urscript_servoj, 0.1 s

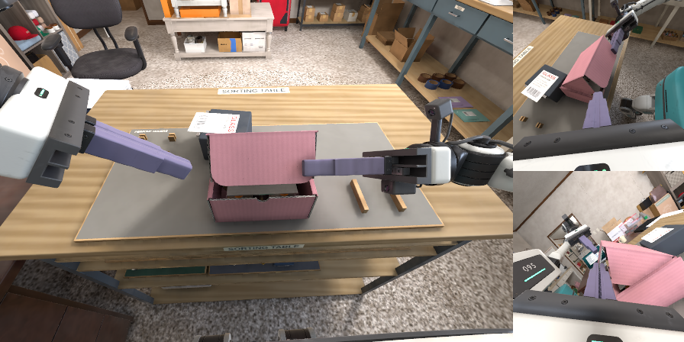R joints 69 77 -89 119 0 49 -63, 356 -98 164, 0 100 1, 68 0 -74, 2. L joints 125 69 -104 135 -61 53 0, 350 93 185, 19 -64 -74, -91 -40 12, 0. Torso joints 280. Base. Head -3 50. Camera 147 -4 414, 64 -4 -77, -6 -100 0
servoj([1.2033, 1.3518, -1.5538, 2.0746, 0.0072, 0.8465, -1.0992]) # right
rq_move(251) # right
servoj([2.1736, 1.1968, -1.8069, 2.3508, -1.0684, 0.9293, -0.0004]) # left
rq_move(255) # left
set_torso([0.280])
set_base([0.000, 0.000, 0.0000])
set_head([-0.0566, 0.8772])

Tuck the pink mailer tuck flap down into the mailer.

servoj([1.1764, 1.3357, -1.5353, 2.0520, -0.0071, 0.8514, -1.2202]) # right
rq_move(255) # right
servoj([2.0126, 1.2561, -1.7537, 2.2936, -0.8915, 0.8731, -0.4761]) # left
set_base([0.000, 0.000, 0.0001])
set_head([-0.0549, 0.8769])
